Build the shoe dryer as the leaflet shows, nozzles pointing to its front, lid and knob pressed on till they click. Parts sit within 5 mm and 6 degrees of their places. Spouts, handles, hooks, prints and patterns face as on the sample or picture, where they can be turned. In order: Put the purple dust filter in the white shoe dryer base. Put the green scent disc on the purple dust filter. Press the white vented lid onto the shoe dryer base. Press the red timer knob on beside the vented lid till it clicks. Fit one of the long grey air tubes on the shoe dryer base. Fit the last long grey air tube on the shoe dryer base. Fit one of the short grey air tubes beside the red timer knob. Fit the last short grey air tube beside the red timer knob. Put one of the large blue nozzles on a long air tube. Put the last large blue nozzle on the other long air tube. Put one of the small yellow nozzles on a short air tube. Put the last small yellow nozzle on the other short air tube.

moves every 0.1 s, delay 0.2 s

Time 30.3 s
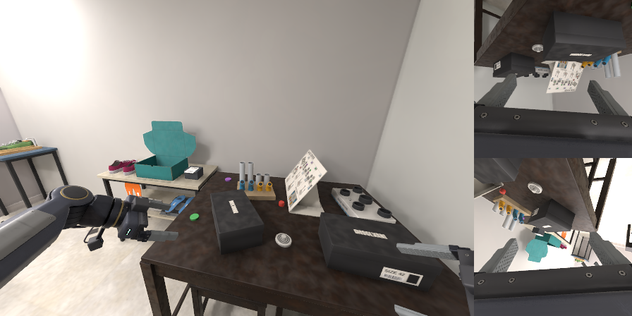C518 R578581300455557569441539429110e571559191 L451584344568555548451485586110e425550240 E510518

hold
R500499500 L500499500
R500496500e500496500 L500496500e500496500
R500491500e500491500 L500491500e500491500
R500487499e500487500 L500487499e500487500
R500484499e500484500 L500484499e500484500
R500481500e500481500 L500480500e500481500
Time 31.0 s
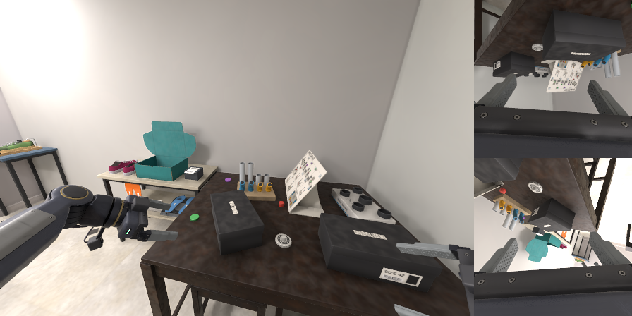C518 R578581301455557569441539429110e571559191 L451584344568555548451485586110e425550240 E510518

R500476500e500478500 L500476500e500479500
R500474500e500478501 L500474500e500479500
R500474499e500478500 L500475499e500479500
R500476500e500478500 L500476499e500478500
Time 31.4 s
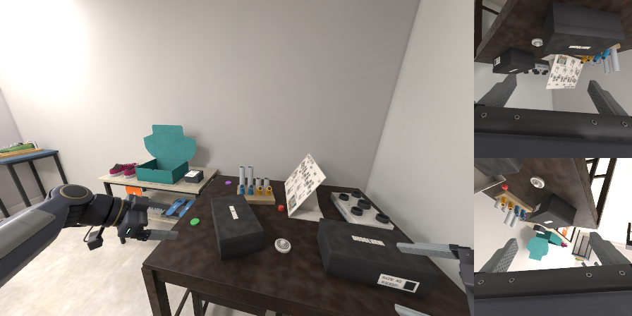C518 R578580301455557569441539429110e571559191 L451583344568555548451485586110e425550240 E510518

R500478500e500478500 L500478500e500478500
R500479500e500479500 L500478500e500478500
R500479499e500479500 L500478500e500479500
R500480499e500479500 L500479499e500479500
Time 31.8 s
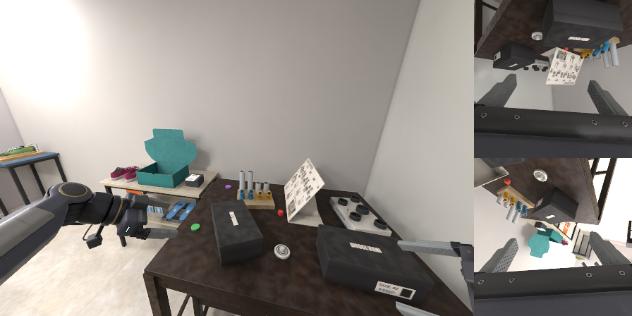C518 R578579301455557569441539429110e571559191 L451582344568555548451485586110e425550239 E510518

R500478500e500479500 L500479500e500478500
R500479500e500478500 L500479500e500478500
R500478500e500479500 L500478500e500478500
R500479499e500479500 L500479499e500479500
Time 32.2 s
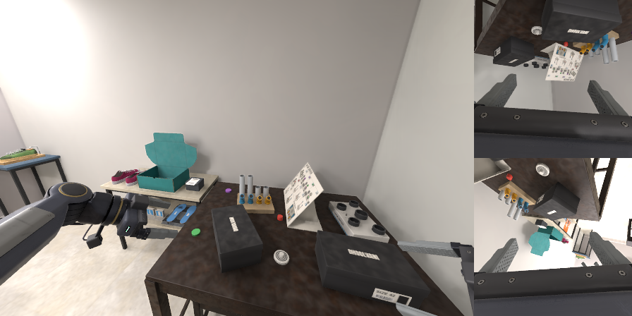C518 R578579300455557569441539429110e571559191 L451582344568555548451485586110e425550239 E510518

R500479499e500479500 L500480499e500479500
R500478500e500479500 L500478500e500479500
R500478500e500479500 L500478500e500479500
R500479500e500479500 L500479500e500479500
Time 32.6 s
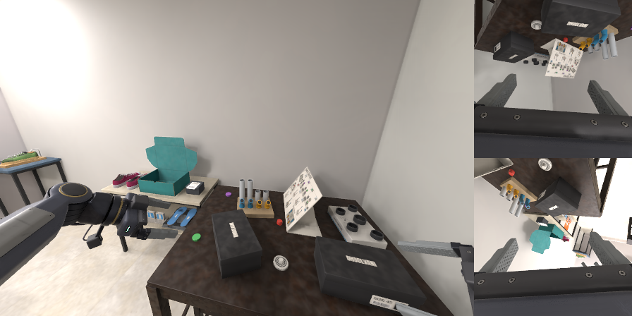C518 R578579300455557569441539429110e571559191 L451582344568555548451485586110e425550239 E510518

R500479499e500479500 L500478500e500479500
R500479499e500479500 L500479500e500479500
R500478500e500479500 L500479499e500479500
R500479500e500479500 L500480499e500479500
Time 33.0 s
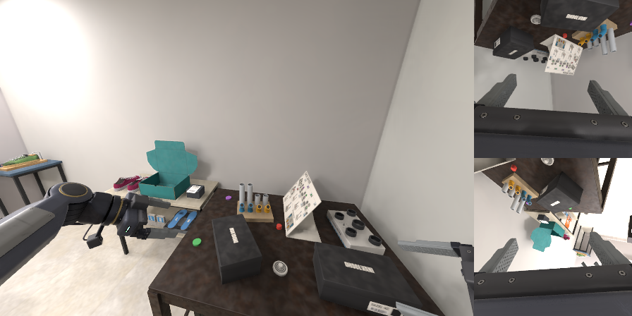C518 R578579300455557569441539429110e571559191 L451582344568555548451485586110e425550240 E510518

R500479500e500479500 L500478500e500479500
R500481500e500480499 L500480500e500480500
R500480500e500479500 L500480500e500479500
R500479499e500479500 L500479499e500479500
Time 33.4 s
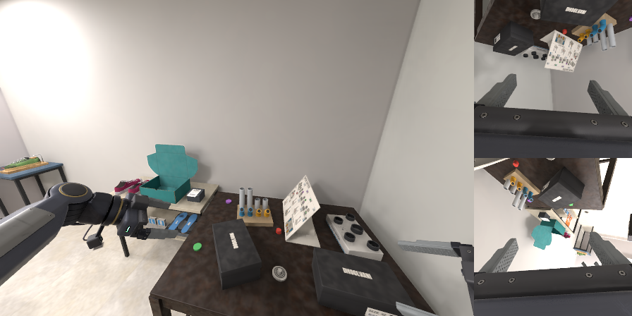C518 R578579300455557569441539429110e571559191 L451582344568555548451485586110e425550240 E510518

R500477499e500479500 L500478499e500479500
R500478500e500480500 L500478499e500479500
R500480500e500479500 L500480500e500479500
R500480500e500479500 L500479500e500478500
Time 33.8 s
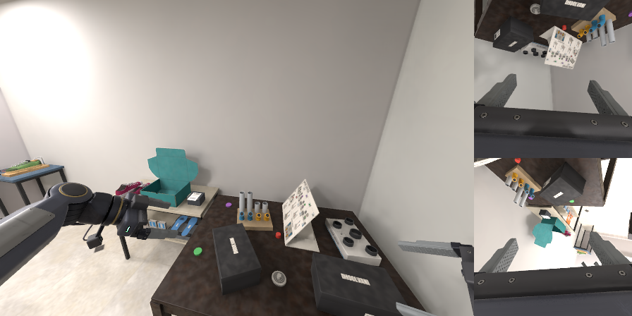C518 R578579300455557569441539429110e571559191 L451582344568555548451485586110e425550239 E510518

R500479499e500479500 L500479500e500478500
R500480499e500479499 L500480500e500479500
R500483500e500479499 L499484500e500479500
R500488500e500483499 L500488499e500483500
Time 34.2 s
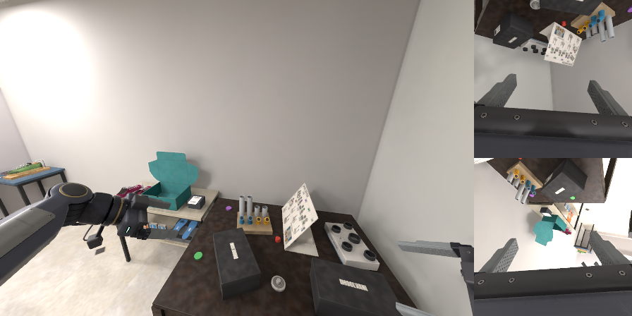C518 R578579300455557569441539429110e571559191 L451582344568555548451485586110e425550239 E510518

R500492500e500489499 L500492499e500489500
R500496499 L500496500
hold
hold
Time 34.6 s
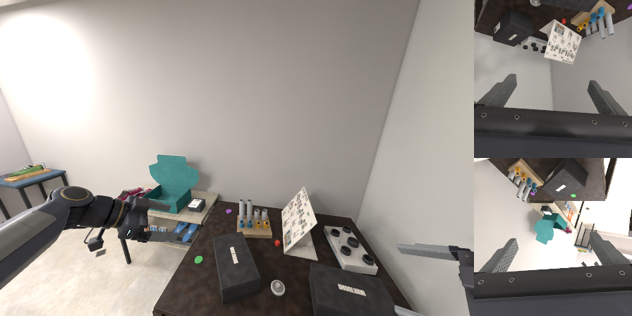C518 R578581301455557569441539429110e571559191 L451585344568555548451485586110e425550239 E510518

hold
hold
B500502500
B501506500
B503512500
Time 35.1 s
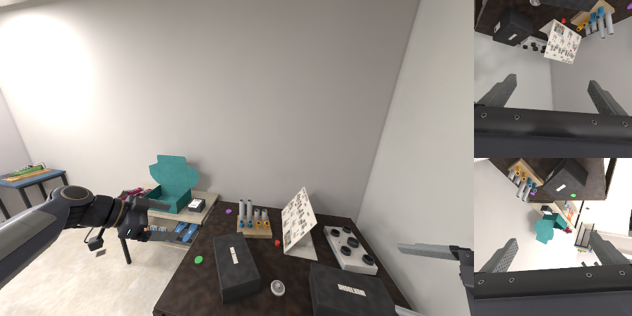C518 R578581300455557569441539429110e571559190 L451584344568555548451485586110e425550240 E510518

B504517500
B505523499
B506528499
B507533499
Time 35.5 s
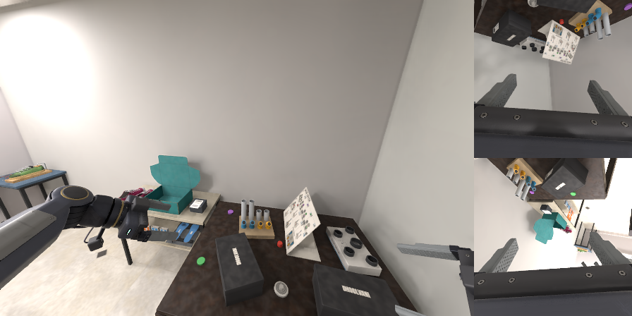C518 R578581300454557569441539429110e572559190 L451584344568555548451485586110e426550239 E510518

B508538500
B509543500
B510547499
B510550499
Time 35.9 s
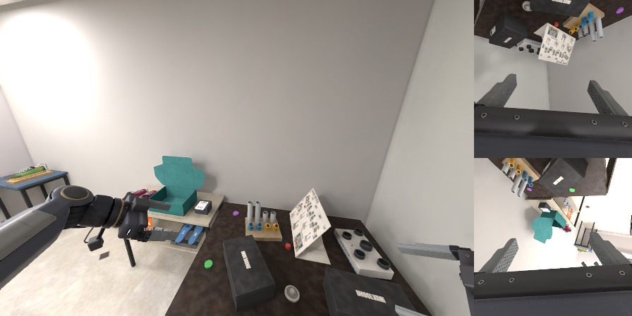C518 R578581300454556569441539429110e573559190 L451584344568555548451485586110e427550239 E510518

L500499499 B511555499
B512559499
B513562499
B514565499
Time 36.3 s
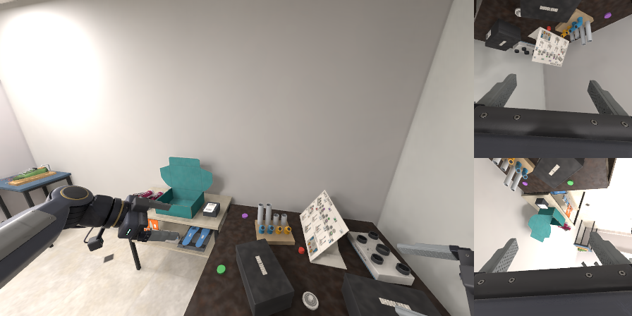C518 R578581300455557569441539429110e574559190 L451584344568555548451485586110e428550238 E510518

B514566499
R500500500 B515569499
B515571499
B516575499
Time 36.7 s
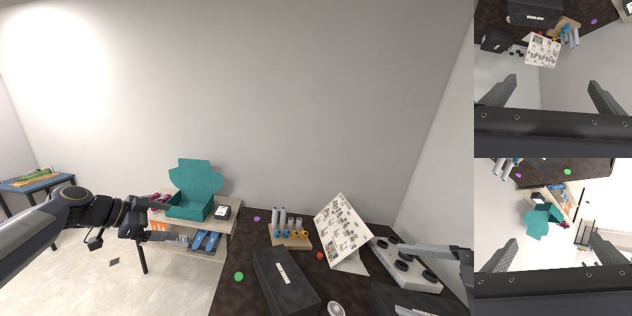C518 R578581300455557569441539429110e575559189 L451584344568555548451485586110e428550238 E510518

B516574499
B516576499
B516575499
B516574499
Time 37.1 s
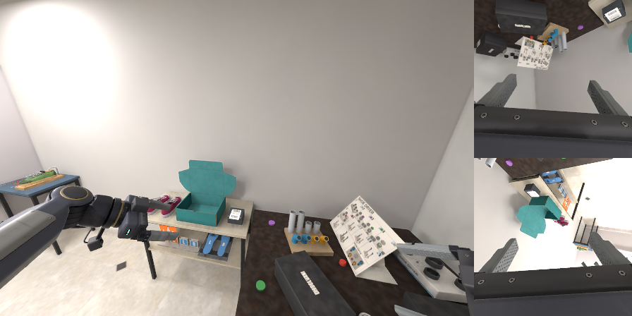C518 R578581301455557569441539429110e575559189 L451584344568555548451485586110e429550238 E510518

B516574499
B516574499
B515574499
B515572498
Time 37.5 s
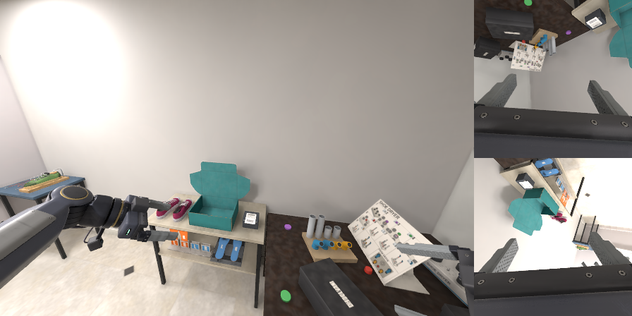C518 R578581300455557569441539429110e575559189 L451584344568555548451485586110e429550238 E510518

B515569498
B514565499
B513564500
B512560499
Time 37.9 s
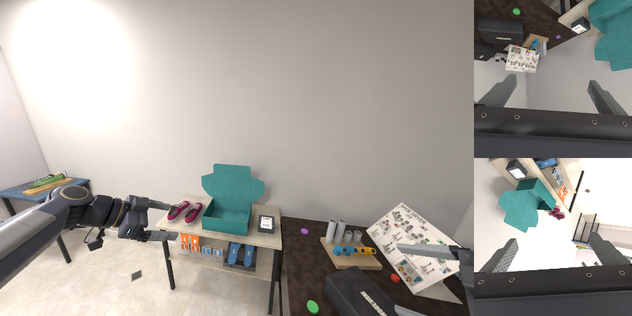C518 R578581300455557569441539429110e575559189 L451584344568555548451485586110e429550238 E510518

B512557499
B512554499
B511549499
B510545499
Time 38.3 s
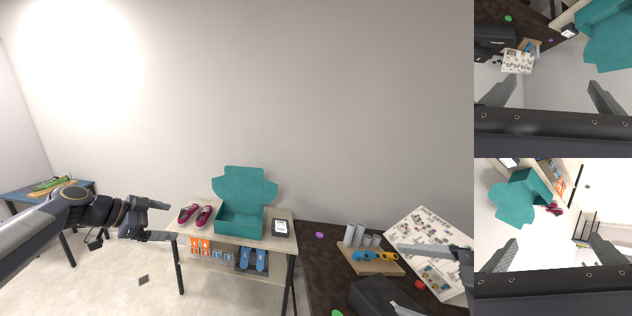C518 R578581300455557569441539429110e574559189 L451584344568555548451485586110e428550238 E510518

B508541499
B507535500
B506531500
B506527500
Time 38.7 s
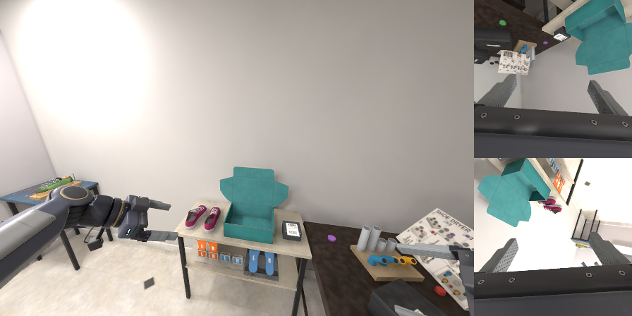C518 R578581300455557569441539429110e574559190 L451584344568555548451485586110e428550238 E510518

B505521499
B504516500
B502510500
hold
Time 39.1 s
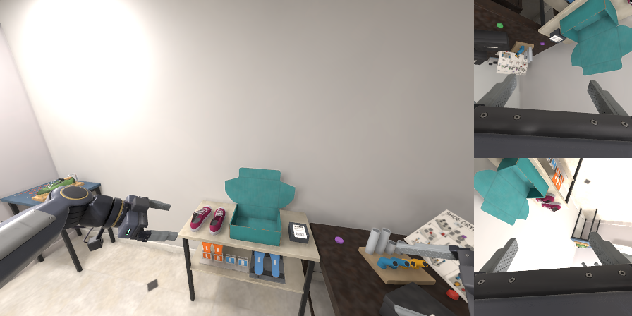C518 R578581300455557569441539429110e572559190 L451584344568555548451485586110e426550239 E510518

B504501500
B512500499
B523499499
B533498499
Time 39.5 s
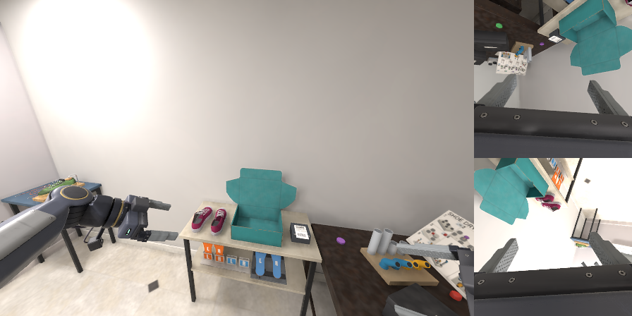C518 R578581301455556569441539429110e571559191 L451584344568555548451485586110e425550240 E510518

B542498498
B551498497
B557498498
B563498498
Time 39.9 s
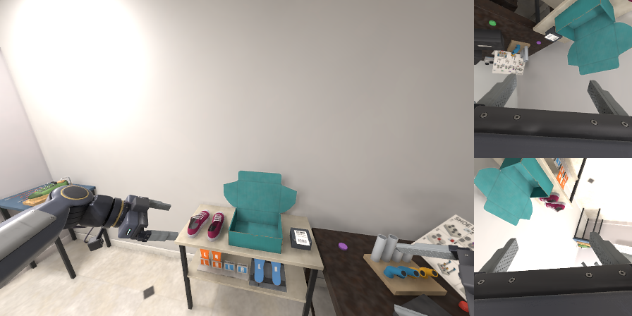C518 R578581301455557569441539429110e571559189 L451584345568555548451485586110e425550237 E510518

B566497497
B569497497
B571497497
B571497497
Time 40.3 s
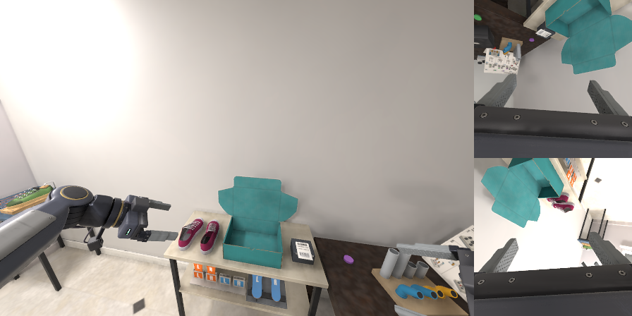C518 R578581301455557569441539429110e571559187 L451584344568555548451485586110e425550236 E510518

B567497497
B562498498
B558498498
B552498498
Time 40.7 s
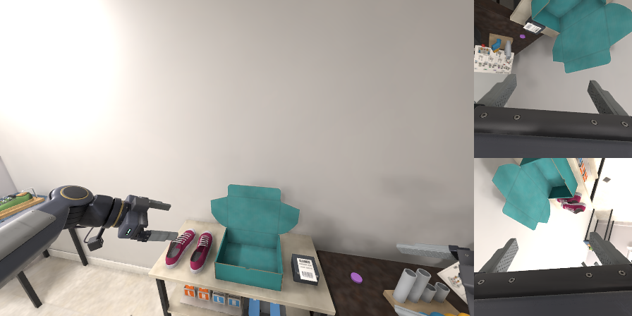C518 R578581300455557569441539429110e571559187 L451584344568555548451485586110e424550236 E510518

B543498498
B533498498
R499498495 B524499499
B513500500
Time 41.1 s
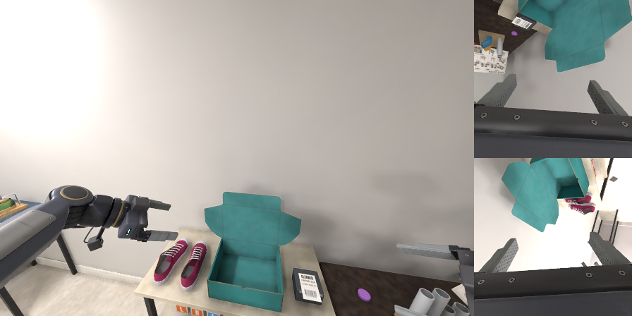C518 R578581300454557569441539429110e571559188 L451584344568555548451486586110e424550236 E510518

hold
hold
hold
hold
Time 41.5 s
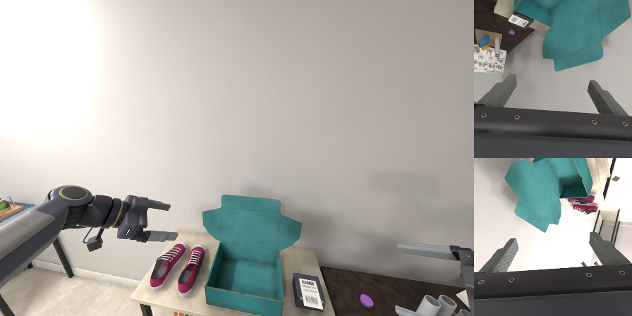C518 R578581300455557569441539429110e571560190 L451584344568555548451485586110e425550239 E510518

hold
hold
hold
E500501
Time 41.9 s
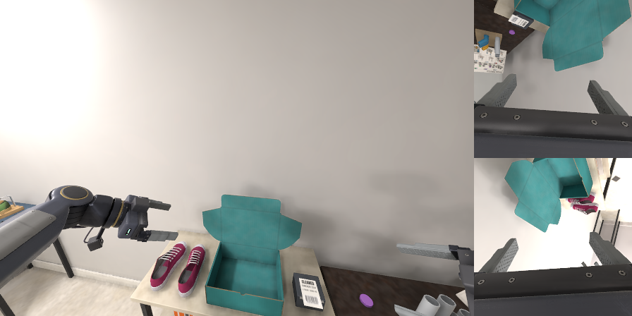C518 R578581301455557569441539429110e571559191 L451584344568555548451485586110e425550239 E510518

E496516
E489545
E481580
E474609
E471621
E473614
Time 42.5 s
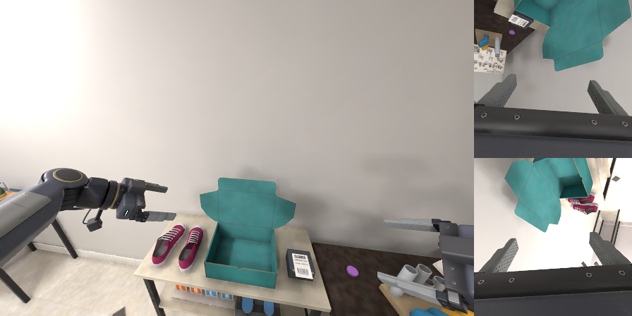C527 R575577303452557567444539427110e572555193 L447580343567555550448485584110e425546237 E508526

E479589
hold
hold
hold
